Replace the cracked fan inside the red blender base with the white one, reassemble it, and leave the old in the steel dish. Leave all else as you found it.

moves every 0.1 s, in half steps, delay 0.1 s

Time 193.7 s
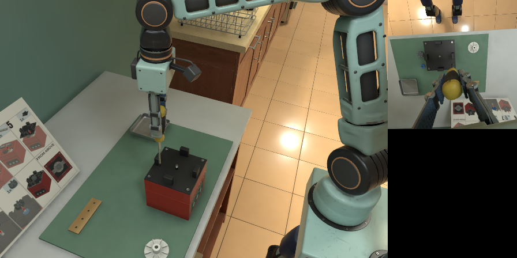C541 R487624396500600500474500404031e573542397

R537500485500610500500
R538504487500610500500
R536510488500608500500
R535514486499608498500
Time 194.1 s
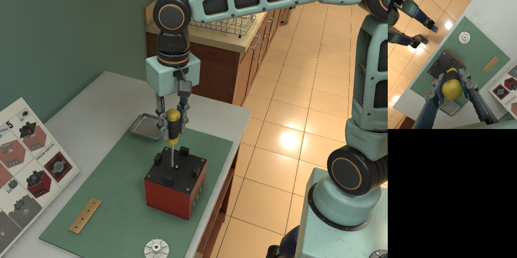C541 R495624393500600500411500455031e581537384

R534518487499608498500
R531522490500608500500
R529526491500606500500
R522528491500594500500
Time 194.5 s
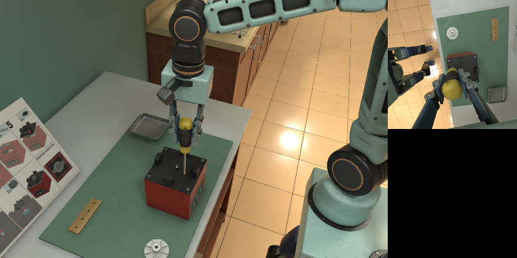C541 R502628390500600500406500535031e586535375

R515530494500576500500
R507524497500544500500
R502512499500514500500
R500504500
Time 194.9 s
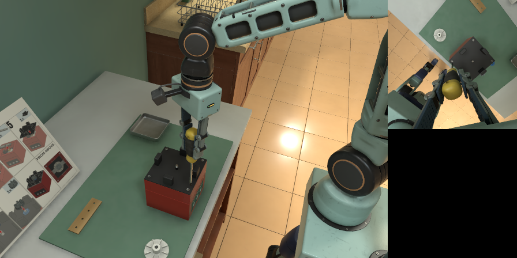C541 R506634389500600500439500579031e587535373

R500502500
hold
hold
hold
R494502496
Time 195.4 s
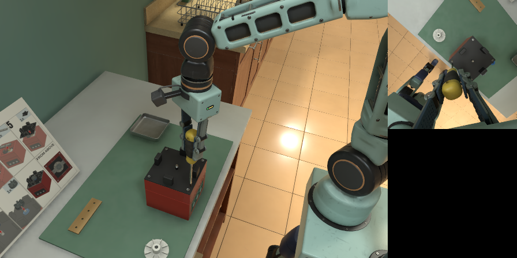C541 R506635389500600500440500580031e587535373

R489506494500498500500
R492508495500486500500
R497508497500474500500
R501508497500470500500
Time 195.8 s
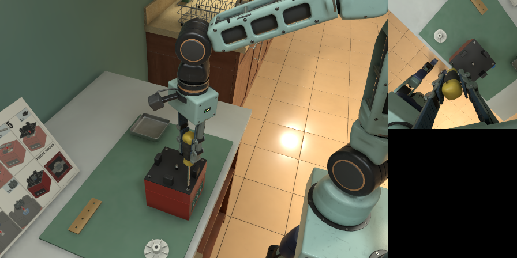C541 R504636388500600500434500575031e586535375

R500508500500468500500
R500508500500468500500
R502510499498466501500
R502508499498456501500
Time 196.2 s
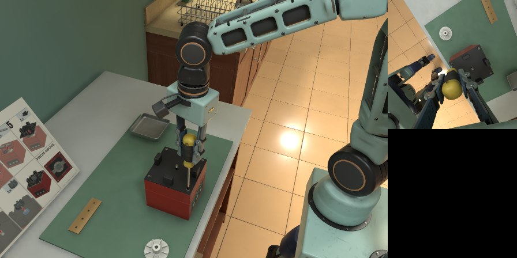C541 R505637388500600500418500557031e585535376

R502508499500448500500
R502508499499442498500
R502508499499438498500
R502508499500426500500
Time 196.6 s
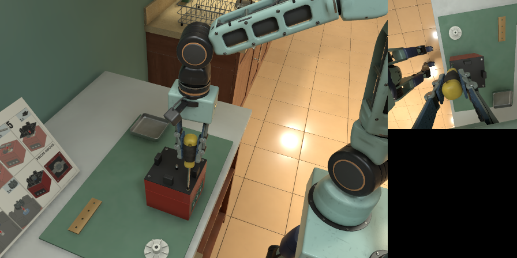C541 R505637388500600500402500520031e586535375

R503508501500414500500
R503508501499408498500
R503506501499406498500
R503508501500406500500
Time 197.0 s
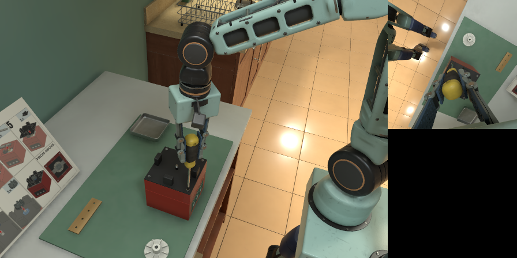C541 R505637388500600500410500456031e586535375

R503508501500406500500
R501508502502404499500
R501508502501406497500
R501508504499406498500
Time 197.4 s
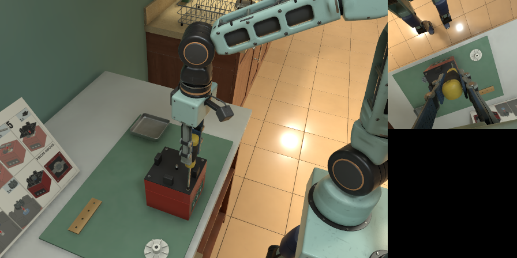C541 R505637388500600500461500408031e586535375

R501508504500406500500
R501506504500406500500
R499508503502406499500
R499508503502406499500
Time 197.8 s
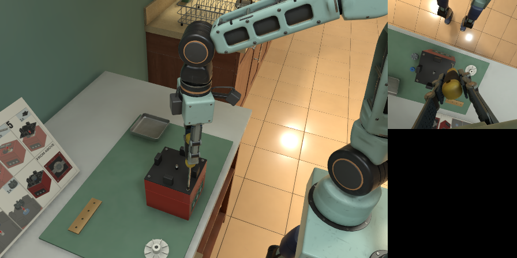C541 R505637388500600499531499405031e586535375

R499508503502406499500
R499508503500406500500
R499508503500410500500
R501508502501436502500
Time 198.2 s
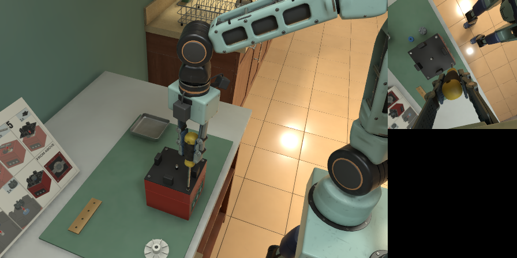C541 R505637389500600499585499447031e586535376

R500508500503466501500
R500508500502486499500
hold
hold
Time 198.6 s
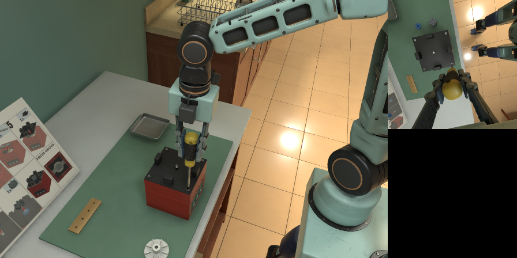C541 R505637389500600500595500470031e586535376

hold
R501494502
R501484502500504500500
R500480500500514500500
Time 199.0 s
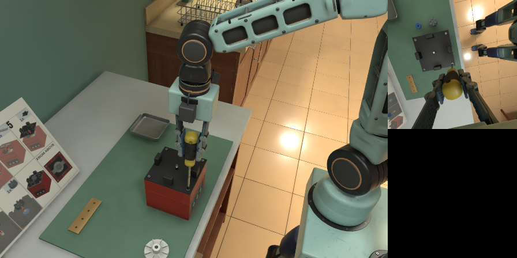C541 R505636389500600500595500469031e586535376

R501482502500532500500
R501478508500564500500
R505470513500594500500
R509472518500606500500
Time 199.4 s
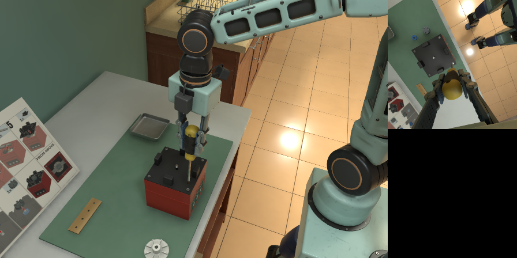C541 R505632390500600500578500437031e587535374

R510476526500610500500
R510482531499610498500
R512486532499608498500
R513490534500608500500
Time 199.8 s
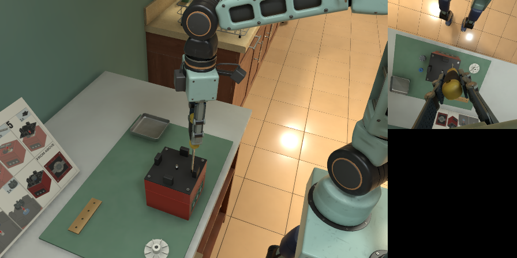C541 R508627395500600500517500401031e589534372

R515492533500608500500
R515496533500610500500
R513500534502610499500
R514502535502608499500
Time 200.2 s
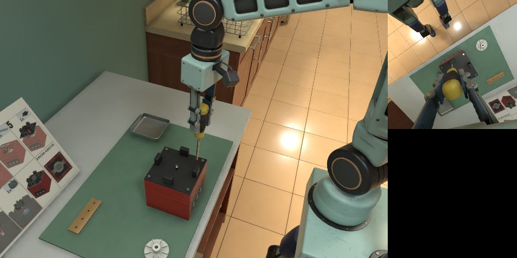C541 R511625403500600500430500428031e590534371

R514504535500608500500
R513508534500608500500
R512512532500610500500
R512518530500610500500
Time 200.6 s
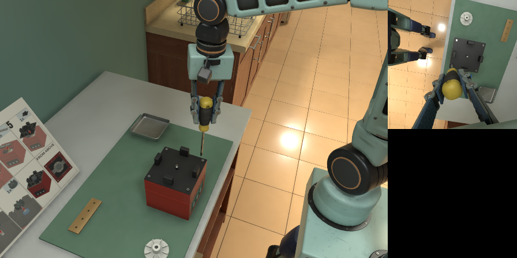C541 R514627411500600500400500502031e590534372

R512522525500606500500
R508526520500596500500
R506526515500580500500
R503520507503548501500
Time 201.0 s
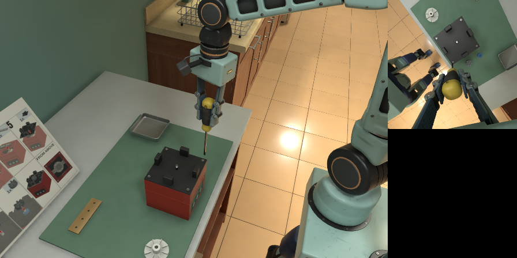C541 R516632416500600499429501571031e589534375

R501512502
R500506500500502500500
hold
hold
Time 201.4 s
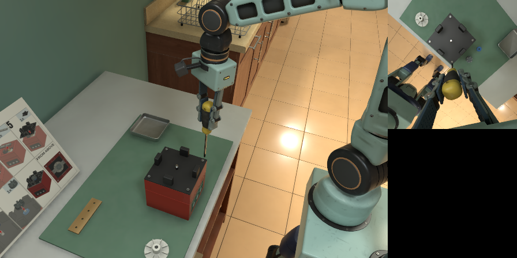C541 R516635416500600500440500580031e589535376

hold
hold
R496502495
R493506492500498500500
R493508494500486500500
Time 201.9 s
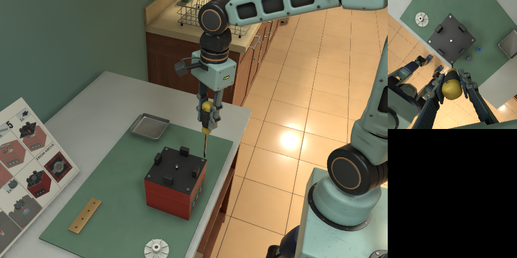C541 R516635416500600500440500580031e588535376

R497510497500474500500
R500508500500470500500
R500508500500468500500
R500508500500468500500
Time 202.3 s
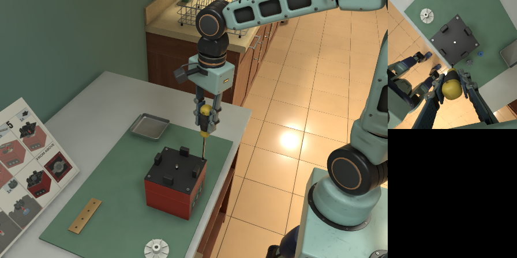C541 R515637415500600500428500569031e588535377

R502508499500466500500
R502508499500458500500
R502508499500448500500
R502508499500442500500
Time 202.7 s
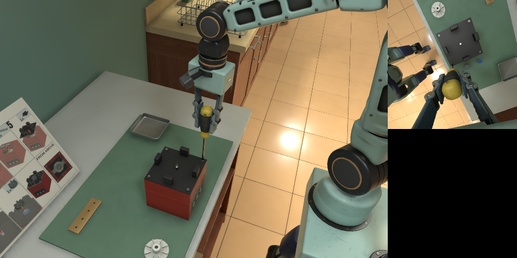C541 R515637415500600500411500546031e588535377

R502508499499436498500
R502508499499424498500
R502508499499414498500
R503508501500410500500
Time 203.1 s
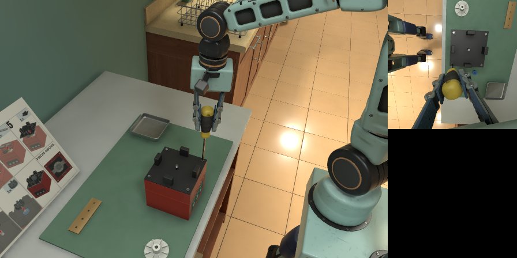C541 R516637415500600500400500506031e588535377

R503508501500406500500
R503508501499406498500
R503508501501406497500
R503508501502406499500
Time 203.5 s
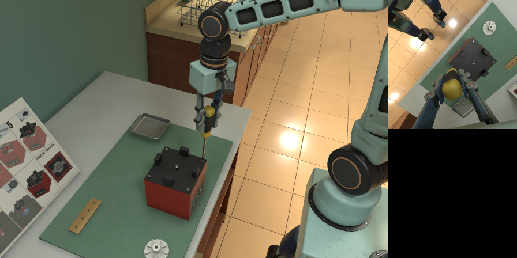C541 R516637415500600500425500434031e588535377

R503508501500406500500
R501508502501404497500
R501508502501406497500
R501508502502406499500
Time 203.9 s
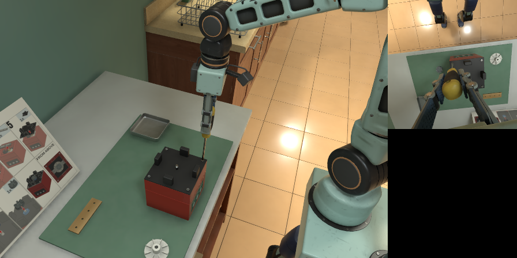C541 R516637415500600500487500401031e588535377

R501510504500406500500
R499508503500406500500
R499508503502406499500
R498508501502406499500
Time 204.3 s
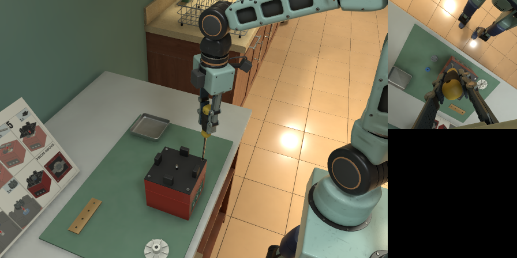C541 R516637416499600499555500416031e588535377

R499508503502410499500
R499508503500436500500
R499508503500466500500
hold
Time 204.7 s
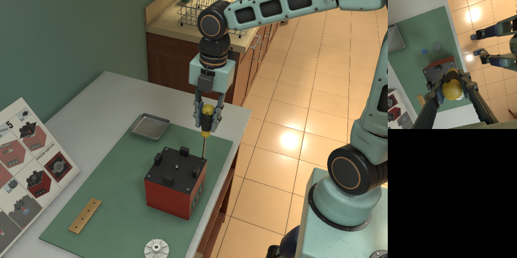C541 R516637416500600500592500460031e588535378

R500508500502496499500
hold
hold
R499492513500510500500
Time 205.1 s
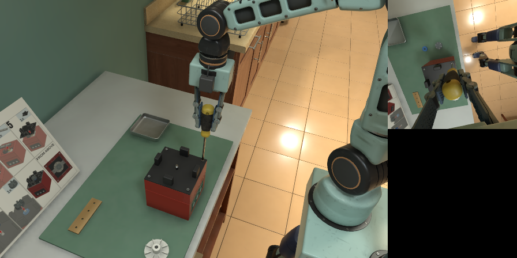C541 R516637416500600500595500470031e588535378

R497482531500522500500
R494486562503554501500
R497504587500584500500
R498524606491600505500
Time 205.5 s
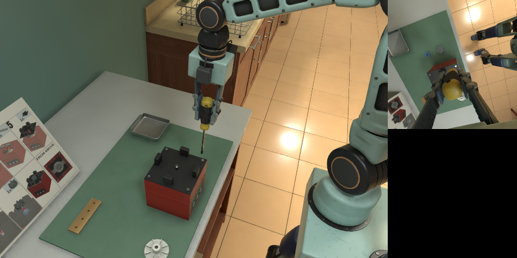C541 R515635423500600500587500451031e586535381

R501538613485606510500
R505546607478604515500
R509550600474604516500
R513552589470604516500
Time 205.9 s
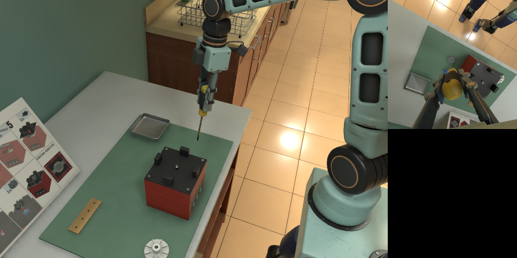C541 R516642446491599491528494404031e582540397

R514554580466602518500
R515556567460600520500e524530568
R518556557457600521500
R520556546453598523500
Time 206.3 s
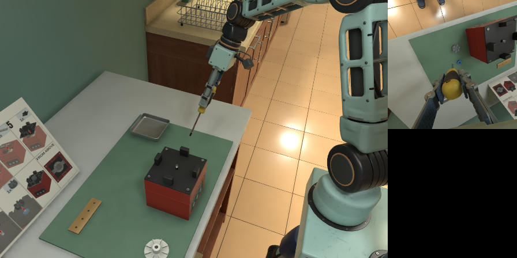C541 R519655464467592481456467417031e583547413

R519556531451594523500
R519558521446592526500
R518558512443588529500
R517558504440584532500
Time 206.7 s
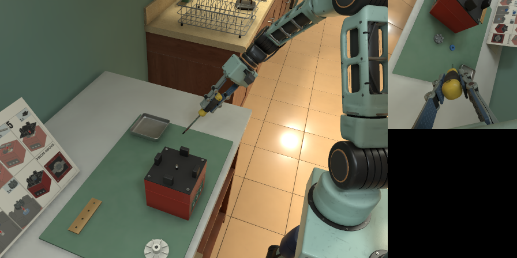C541 R523667472438576483426435482031e592554425

R515558494437582535500
R512560487434578541500
R508560482434574545500
R504562477432568552500
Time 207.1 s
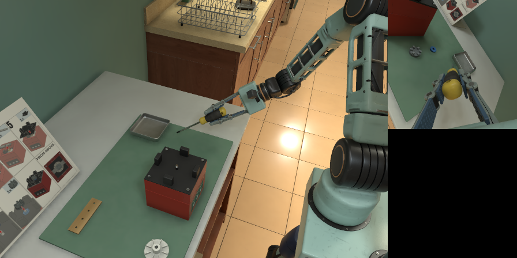C541 R526679472416555497451427548031e608567438

R499562475432562557500
R496562478431556561500e584692549
R495560481435546560500e570698526
R495548487446530543500e542644507
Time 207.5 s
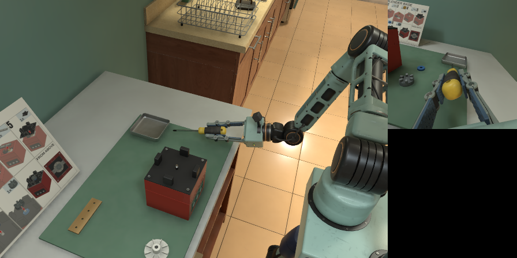C541 R527693467405522523512458590031e627601451

R495532493462512523500
R498522494478502511500
R499514498
R500508500
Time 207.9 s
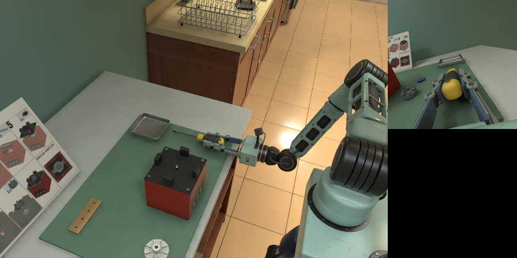C541 R526703465407506537537500593031e633623452

hold
hold
hold
R499500498
R500504500
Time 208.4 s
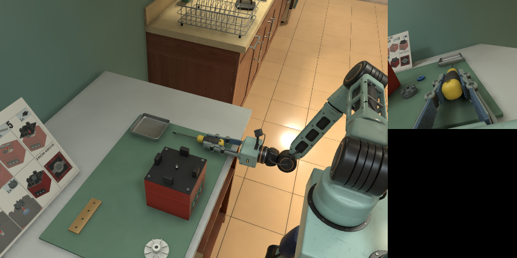C541 R526704465407506536536500593031e632623452

R500508500
R500508500
R500506500
R500506500
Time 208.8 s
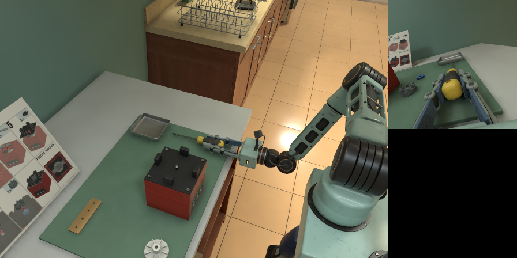C541 R526705465407506536536500593031e632625452

R500506500
R500506500
R500500500500500500500
R500500500499500498500
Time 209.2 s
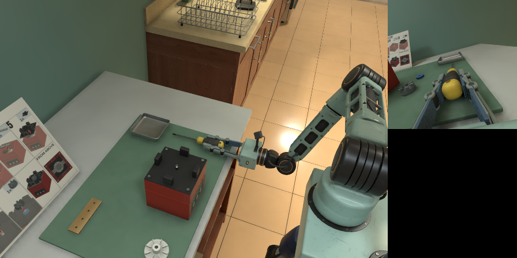C541 R526706465407505536536500593031e632626452

hold
hold
hold
hold
R500500500500500500521
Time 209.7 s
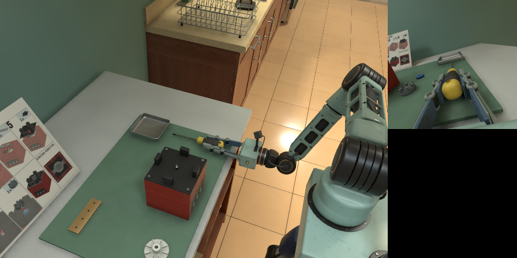C541 R526706465407506536536500593031e632626452

hold
hold
R500498500
hold
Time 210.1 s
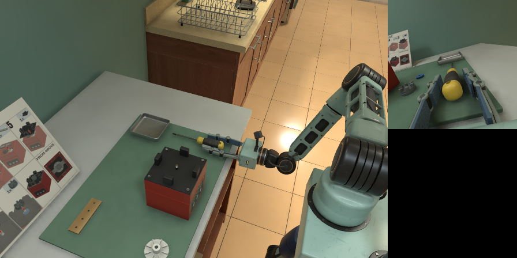C541 R526706465407506536536500593052e632626452

hold
hold
R500474500497500499500
R501444502494496496463e508434493
R501414508486488491500e510374481
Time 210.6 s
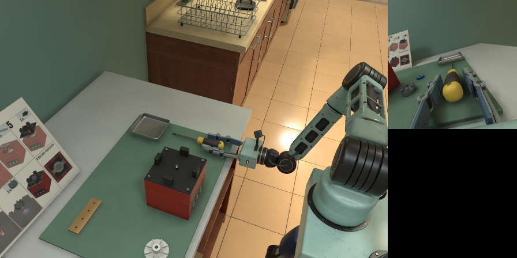C541 R526704465407506536536501593053e632623452

R502396510476482483500e497326465
R500384511477478479500
R495380510484476476500
R489374511488474475500
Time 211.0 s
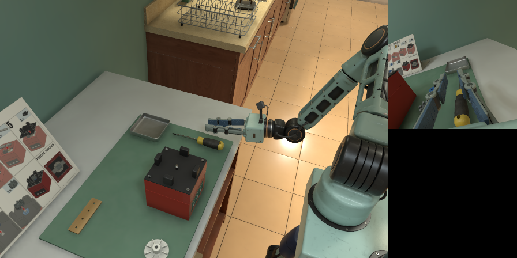C541 R526682467405521523526511596020e631588445

R484368508491472471500
R476366505492470469500
R464362497494466462500
R449368479494462453500
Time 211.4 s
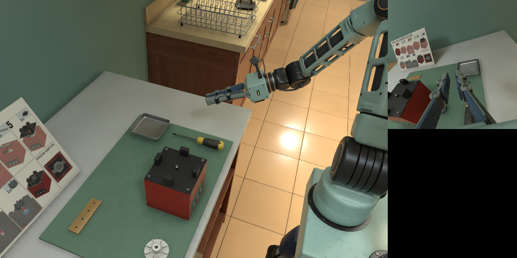C541 R524657469409540504510514599016e613553422

R427396451495458442500
R412436427497460432500
R409496411501474431500
R417548402505488436500
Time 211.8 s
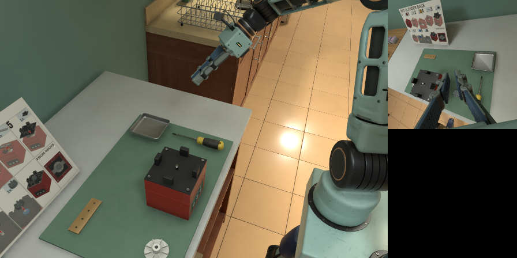C541 R508631459441577476485519597016e592543408

R430584398511496444500e416516494
R445602403518500452500e418518489
R461610412525500460500e419516480
R471610425530500467500e421518473
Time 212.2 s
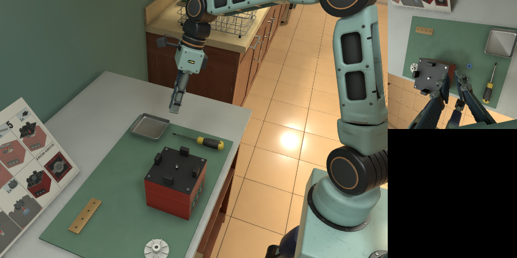C541 R494643441477595478487520597016e573546406

R485588450526500479500
R494560474521500488500
R501532491
R501516497
